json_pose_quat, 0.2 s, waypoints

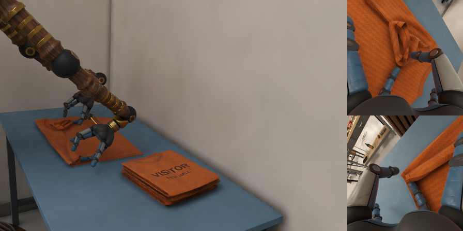R 463 -249 846, -82 1 -57, 57 0 -82, 45, tips 0 -35 179, 145 0 158, 0 29 177, -144 0 159. L 573 253 848, -62 0 -78, -78 0 62, 51, tips 0 35 179, 144 0 159, 0 -35 179, -145 0 158. Base. Camera 21 -1631 1489, 53 79 -30, 84 -54 7
{"right": {"position": [0.463, -0.249, 0.846], "rotation": [0.329, -0.627, -0.627, 0.325], "gripper": 0.045, "thumb": [0.000, -0.035, 0.179], "index": [0.145, 0.000, 0.158], "middle": [0.000, 0.029, 0.177], "ring": [-0.144, 0.000, 0.159]}, "left": {"position": [0.573, 0.253, 0.848], "rotation": [0.233, 0.666, -0.669, -0.233], "gripper": 0.051, "thumb": [0.000, 0.035, 0.179], "index": [0.144, 0.000, 0.159], "middle": [0.000, -0.035, 0.179], "ring": [-0.145, 0.000, 0.158]}, "base": [0.000, 0.000, 0.000]}

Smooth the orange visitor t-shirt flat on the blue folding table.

{"right": {"position": [0.465, -0.249, 0.846], "rotation": [0.330, -0.627, -0.627, 0.325], "gripper": 0.054, "index": [0.146, 0.000, 0.158], "middle": [0.000, 0.038, 0.180], "ring": [-0.145, 0.000, 0.158]}, "left": {"position": [0.575, 0.252, 0.848], "gripper": 0.050, "index": [0.146, 0.000, 0.157], "middle": [0.000, -0.036, 0.179], "ring": [-0.146, 0.000, 0.158]}}
